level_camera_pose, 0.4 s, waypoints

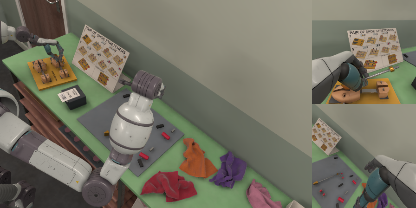R 81 844 761, 0 100 0, 46 0 89, 119, tips 21 -14 152, 30 130 154, 6 130 155. L -513 1187 1417, 44 85 -29, -70 12 -70, 2, tips 21 -46 153, 33 -67 154, 9 -71 152. Base. Camera 1303, 9 74 67, 99 -13 0
R520711440500600500546500589119t500500500i500500500m500500500 L372797604544585471430512430002t500500500i500500500m500500500 B500500500

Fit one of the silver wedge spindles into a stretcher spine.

L372799604540586468427510433000t505483494i497513495m499507497
